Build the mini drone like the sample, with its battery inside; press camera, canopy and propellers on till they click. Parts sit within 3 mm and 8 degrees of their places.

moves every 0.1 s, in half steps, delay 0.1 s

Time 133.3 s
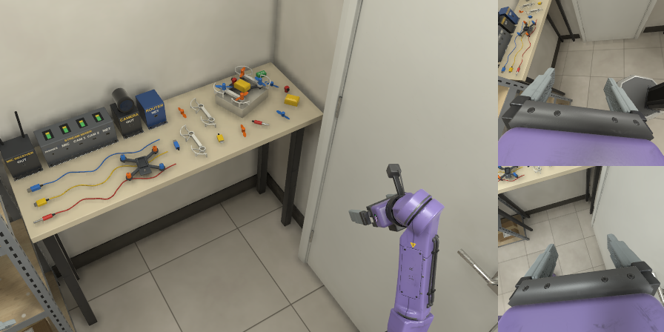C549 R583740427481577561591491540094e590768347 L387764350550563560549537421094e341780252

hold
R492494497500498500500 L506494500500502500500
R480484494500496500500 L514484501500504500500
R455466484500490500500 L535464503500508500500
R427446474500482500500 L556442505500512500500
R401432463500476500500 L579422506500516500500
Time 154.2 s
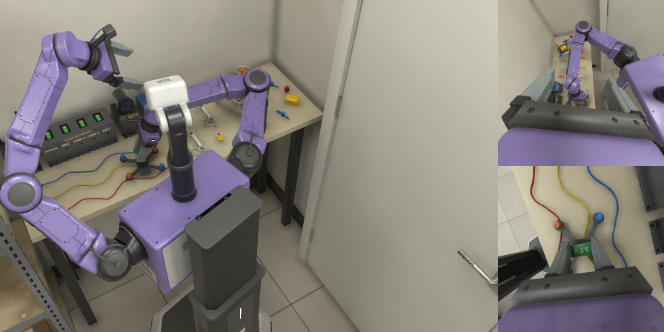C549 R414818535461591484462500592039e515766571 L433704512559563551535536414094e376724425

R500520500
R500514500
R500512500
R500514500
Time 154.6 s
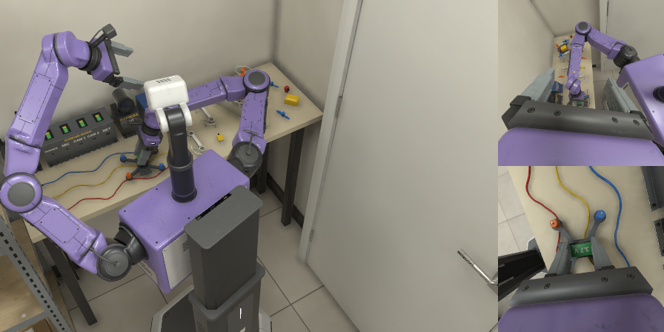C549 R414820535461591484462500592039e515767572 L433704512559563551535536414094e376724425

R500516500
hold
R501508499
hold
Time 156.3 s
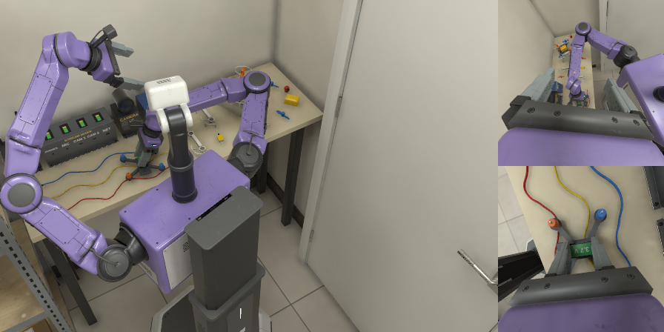C549 R414822535460590484462499592039e515768572 L433704511559563551535537414094e376724425

hold
R500514500
R501502499
R501500499
R501498499500500497515
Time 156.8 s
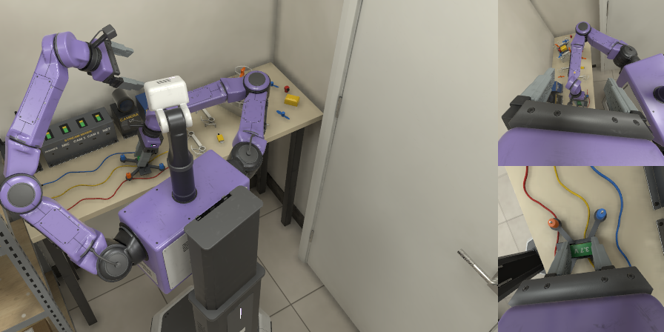C549 R414822535461591484462500592039e515767572 L433704512559563551535536414094e376724425

R501498499500500500500
hold
hold
hold
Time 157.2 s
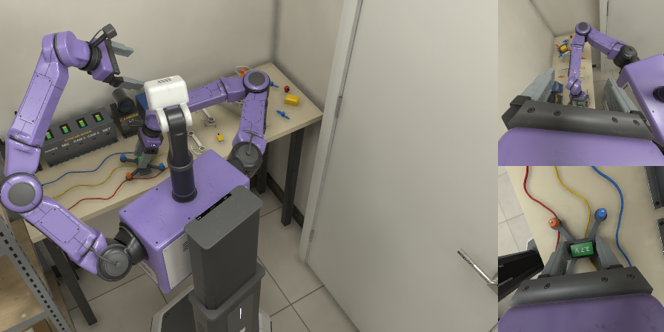C549 R414822535461591484462500592054e515767572 L433704512559563551535536414094e376724425

hold
R500482500
R503462503500500500510
R518442516500504497500
R540434531502510496500
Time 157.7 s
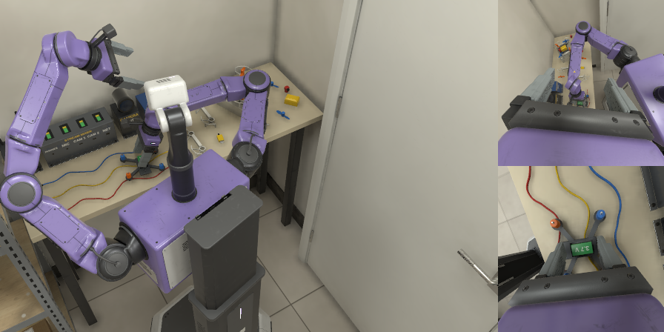C549 R415817536461591484462500592064e516766571 L433704512559563551535536414094e376724425

R568436557502518493500
R592444573503524492500
R607454586502528490500
R615462592503530489500
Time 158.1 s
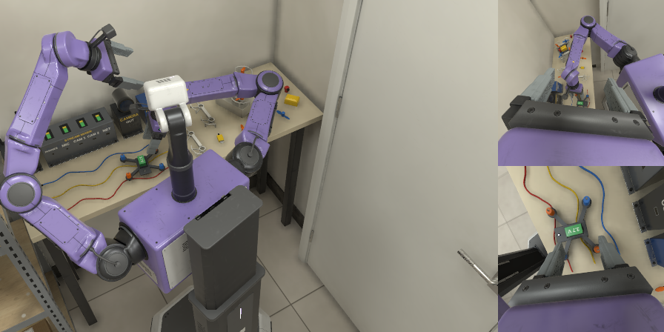C549 R427808546463592489472500596064e529766568 L433704512559563551535536414094e376724425

R618470592502532487500
R619474594502532487500
R619478594502532487500
R621480595502532487500
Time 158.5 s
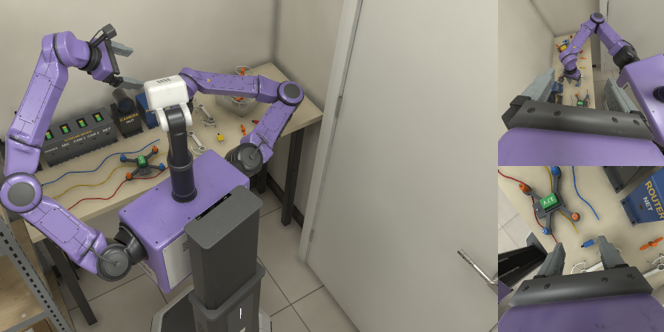C549 R446803560467594496489500599064e545773561 L433704512559563551535536414094e376724425

R622482594501532486500
R622484594499532487500
R622486594499532487500
R622488594499532487500
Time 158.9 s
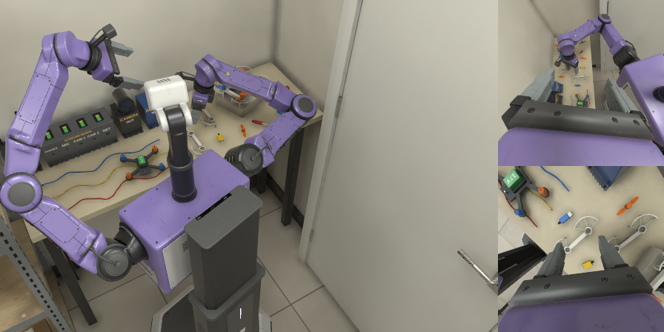C549 R465800575472596501506500600064e554782555 L433704512559563551535536414094e376724425

R622490594498532486500
R622492594498532486500e529516473
R622496594498532486500e524506475
R624498596498534486500e521502478
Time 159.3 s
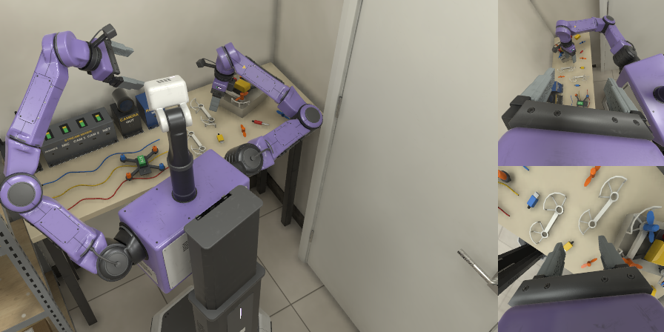C549 R484799590479598504523501597064e559786550 L433704512559563551535536414094e376724425

R624498596498534486500e515500484
R624500596496532487500e507500490
R622502594496532487500e504494496
R622506594496532487500
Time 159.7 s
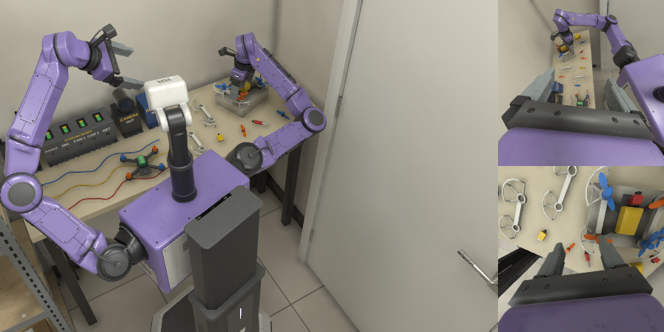C549 R503798604486599505540501592064e561786548 L433704512559563551535537414094e376724425

R624508593496532487500
R624510593495532488500
R624514593495532488500
R624518593495532488500
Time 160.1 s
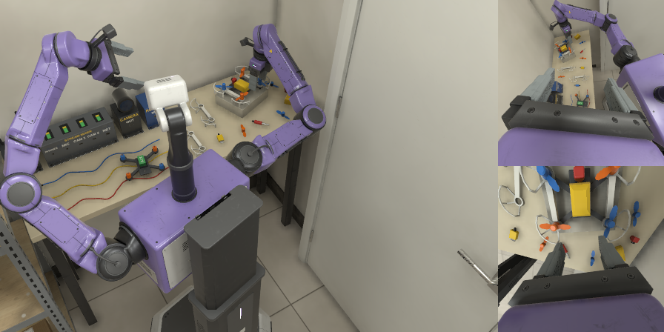C549 R522800619492600503555502583064e559783550 L433704512559563551535537414094e376724425

R622524591495532488500
R620530588495532488500
R607544581496528490500
R592560567496524490500
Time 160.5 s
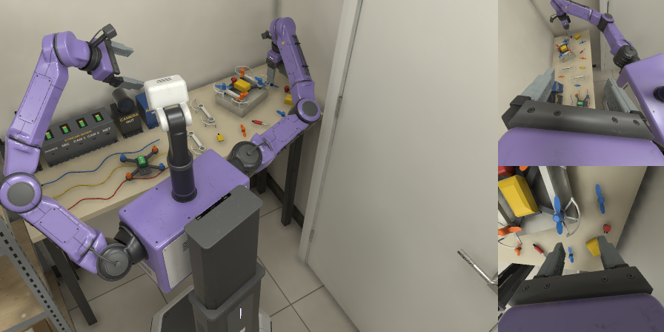C549 R541804633497600501569502573064e554780555 L433704512559563551535537414094e376724424

R562572546
R536574527500510494500
R515562511
R506546503501502499500
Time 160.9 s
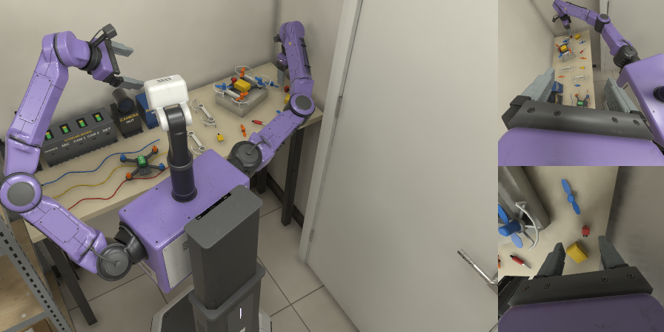C549 R548815639500600499574501568064e552780557 L433704512559563551535536414094e376724425

R501526501
R500512500
R500504500
hold
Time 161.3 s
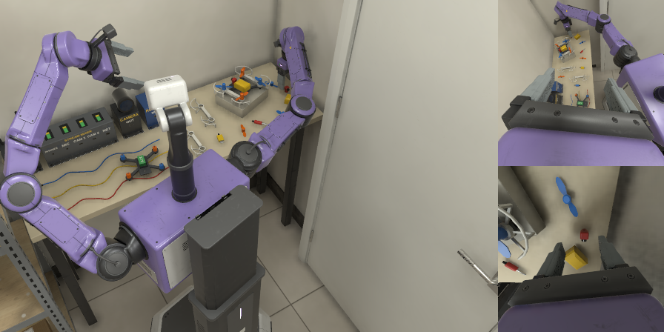C549 R549819639500600500574500568064e552780557 L433704512559563551535536414094e376724425

hold
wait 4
R499500501500504500480
R498502504500510500500
R497504508500520500500
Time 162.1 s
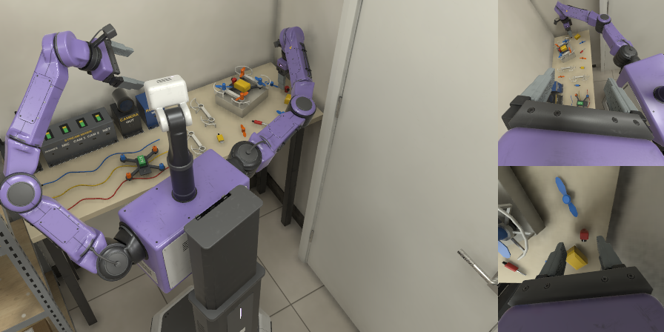C549 R549819639500600500575500567044e552780557 L433704512559563551535536414094e376724425

R495506510500528500500
R495512510500530500500
R497518508500528500500
R497530506
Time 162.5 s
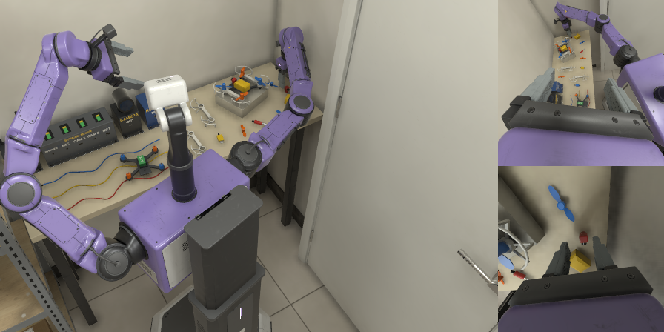C549 R548820640500600500584500555044e551780558 L433704512559563551535536414094e376724425

R498540504
R500542500
R500536500
R500522500
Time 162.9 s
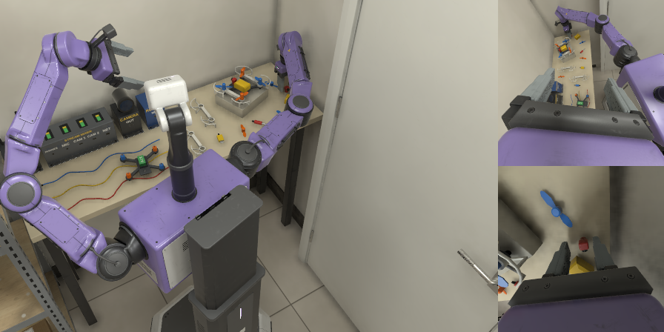C549 R548827641500600500586500551044e551781558 L433704512559563551535536414094e376724425

hold
hold
hold
R500500500500502500460
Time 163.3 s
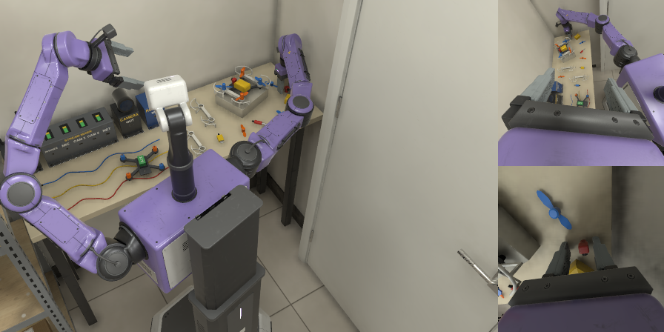C549 R548828641500600500586500551044e551781558 L433704512559563551535536414094e376724425

R500500500500502500460
R500500500500500500474
hold
hold
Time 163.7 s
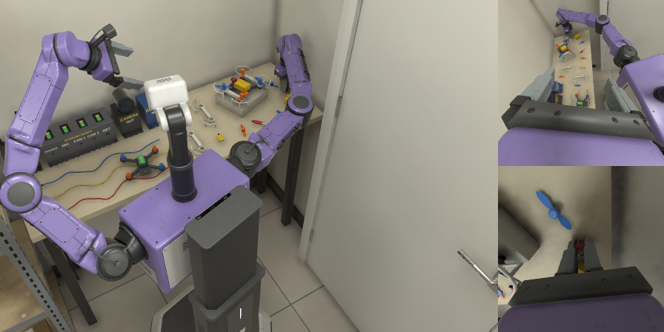C549 R548828641500600500586500551017e551781558 L433704512559563551535536414094e376724425

hold
R500484500
R500466500
R499436499
R499412499
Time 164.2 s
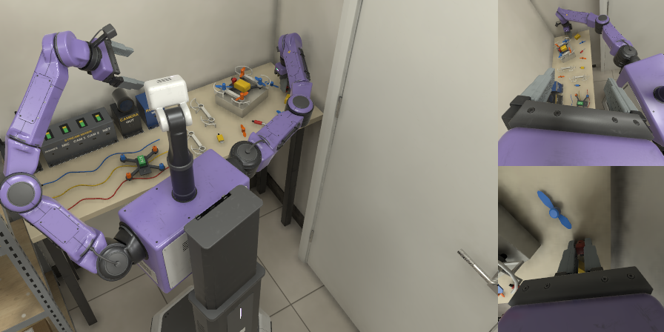C549 R548825641500600500586500551017e551780558 L433704512559563551535536414094e376724425

R493388493
R485372484
R462378464500502500500
R441394448
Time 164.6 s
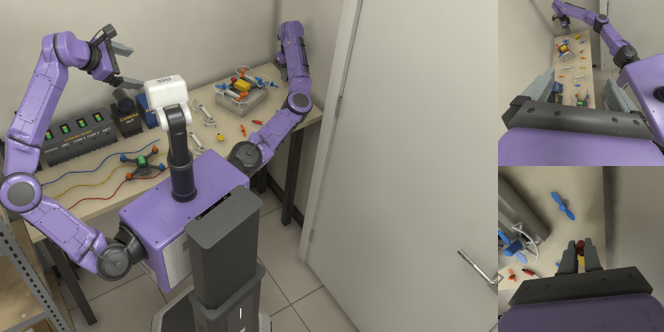C549 R547808640500600500586500551017e549777559 L433704512559563551535536414094e376724425

R441428448
R454460459499502499500
R467482470
R474494478
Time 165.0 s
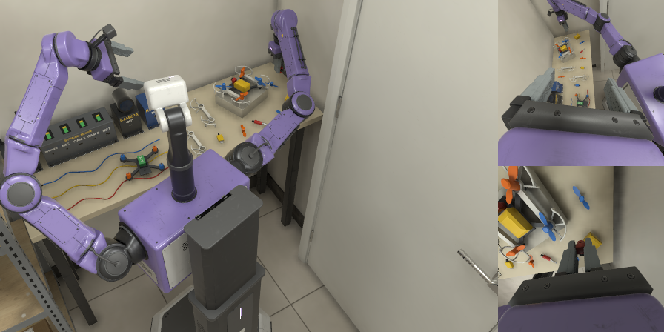C549 R538796632500600501586500550017e551778557 L433704511559563551535536414094e376724425

R477496481
R478496479
R478494479
R478492479500502500500
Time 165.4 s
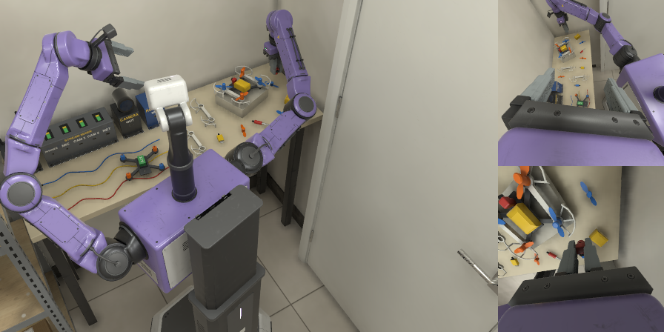C549 R535796629500600500587500550017e553779556 L433704512559563551535536414094e376724425

R478492479
R475492476
R452490457
R426486432499502501500
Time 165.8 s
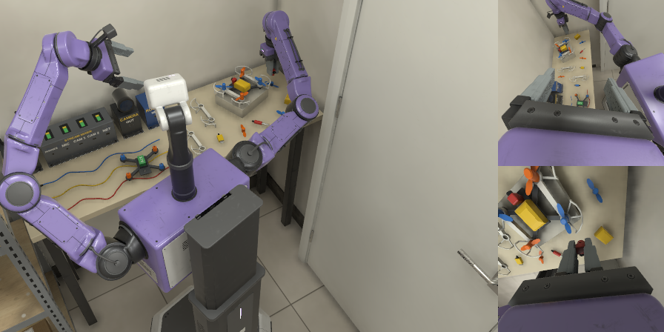C549 R531794626500600501587499549017e555778555 L433704512559563551535536414094e375723424

R402486411499504501500
R391486399
R387490398497504500500
R387496398
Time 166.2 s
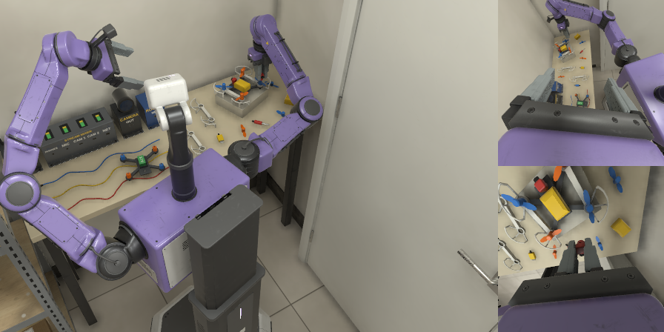C549 R516792613500600501588499548017e558777551 L433704512559563551535536414094e375723424

R385500396497504500500
R385504396
R385504396499504501500
R385506396499504501500
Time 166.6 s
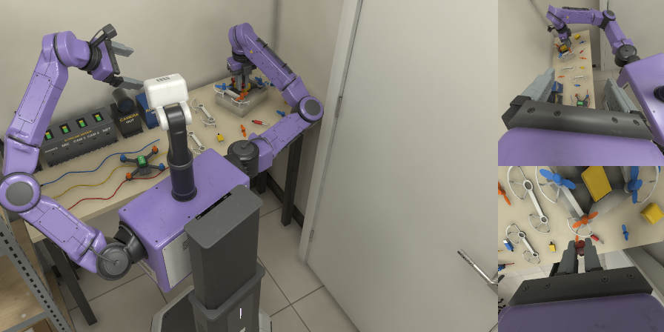C549 R498792597501600500589499546017e556777553 L433704512559563551535536414094e375723424

R385510396e460506537
R387512398499504501500e452502542
R387516398e443504547
R387516398499504501500e433500548
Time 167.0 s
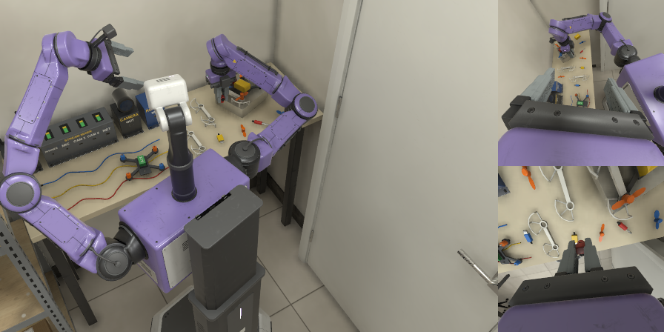C549 R481794581501600500590499544017e550778559 L433704512559563551535537414094e376724425

R387520398e423498549
R387522398500504500500e415490549
R387526398500504500500
R387528398
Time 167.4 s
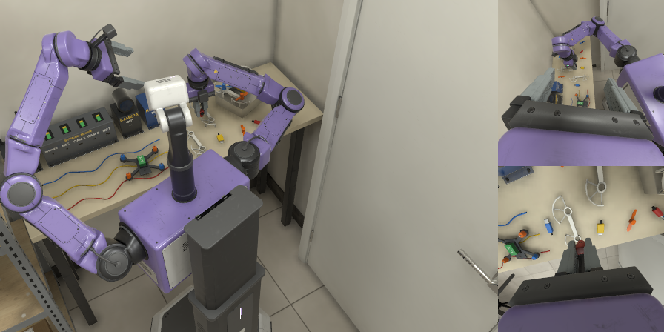C549 R463797565501600500590499543017e537777567 L433704512559563551535537414094e376724425

R387532398500504503500
R388534399
R389538401500504503500
R391544402e355530517
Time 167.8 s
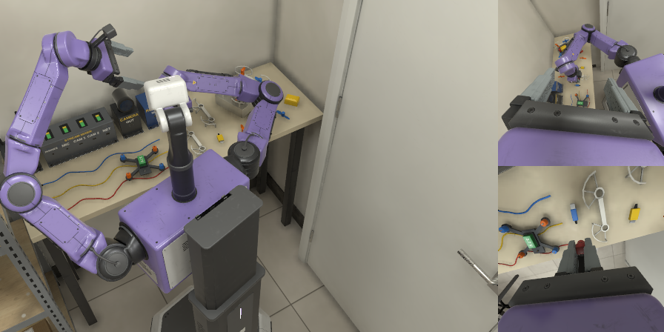C549 R445802550501600500591499541017e517778573 L433704512559563551535536414094e376724425

R393548405500504500500e354536504
R399552411
R414548422
R429544435500502503500
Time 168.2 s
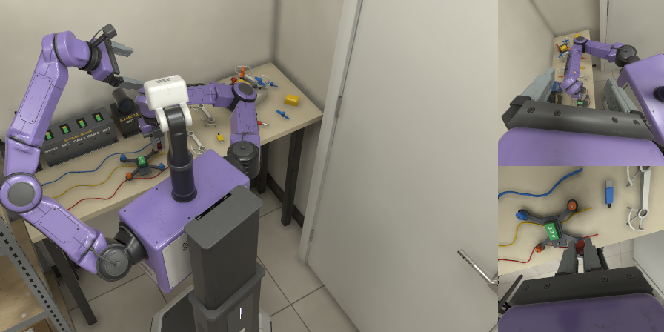C549 R429810535501600500592499539017e495784573 L433704512559563551535536414094e376724425

R448532453500502503500
R463524469
R478512482
hold
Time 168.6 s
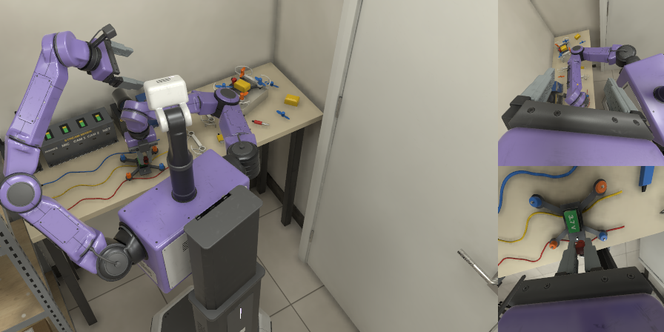C549 R421815527500600500592500538017e486787571 L433704512559563551535536414094e376724425

hold
R500500500
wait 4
R500500500
hold
hold
R500508500503500500500
R501516499504500502500
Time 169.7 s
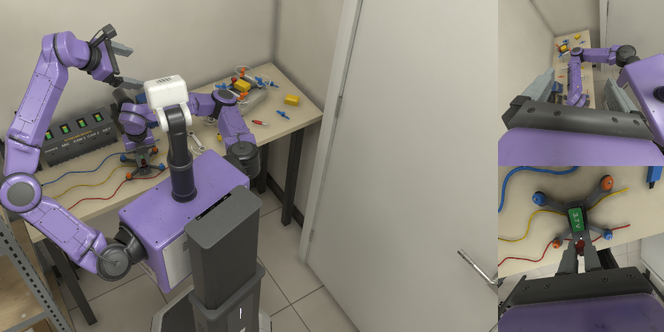C549 R420815527500600500592500538017e486787571 L433704512559563551535536414094e376724425

R500526497506500503500
R500530497506500503500
R500526497506500503500
R501520499506500503500
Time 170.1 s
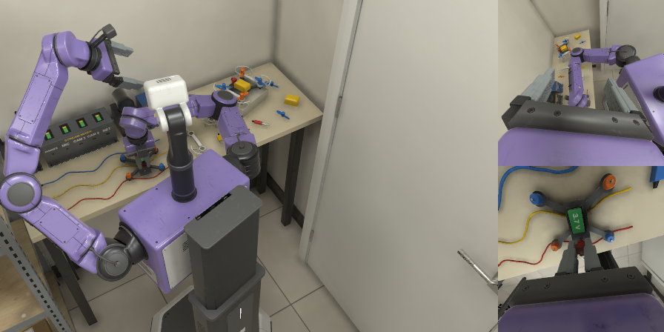C549 R420819527499600503592500538017e486789571 L433704512559563551535536414094e376724425

R501514499
R500512500
R500516500
R500520500
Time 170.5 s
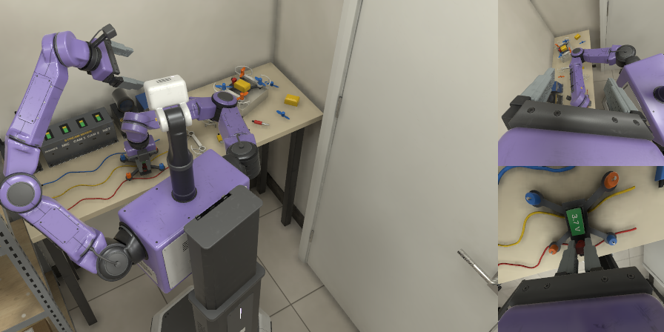C549 R420822526498600505592500538017e487790571 L433704512559563551535536414094e376724425

R501518499
hold
hold
hold
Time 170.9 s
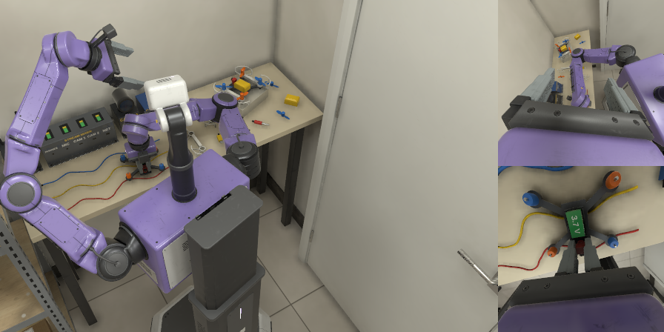C549 R420823526497600505592501538017e487791571 L433704511559563551535537414094e376724425

R500498500
R500488500
R500474500
R500462500
R500460500
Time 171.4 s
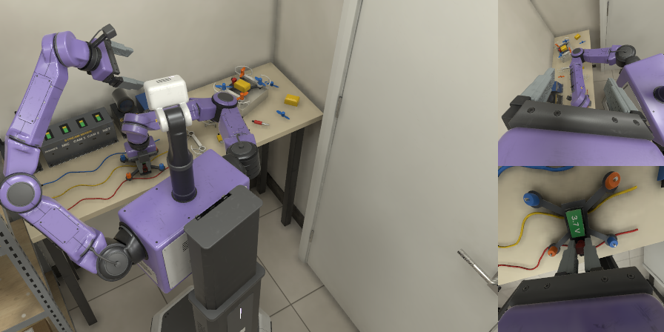C549 R420821527498600505592500538017e486789571 L433704512559563551535536414094e376724425

R501468499
hold
R500490500
hold
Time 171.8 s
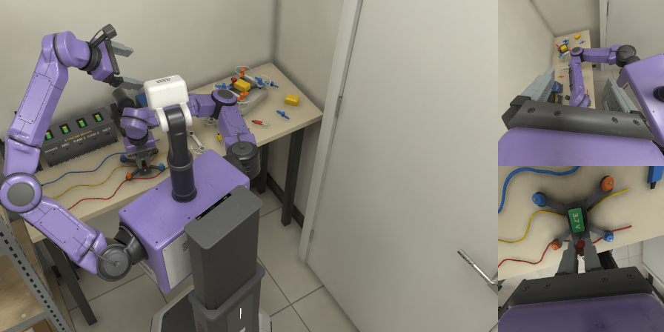C549 R420816526498600505592500538017e486786571 L433704512559563551535536414094e376724425

hold
R500500500
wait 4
R500512500
R500524497
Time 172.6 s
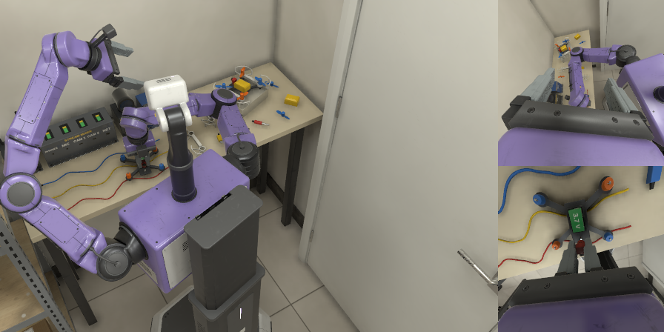C549 R420816526498600505592500538017e486786571 L433704512559563551535536414094e376724425

R500530497500502500500
R500528497
R500520500
R500516500
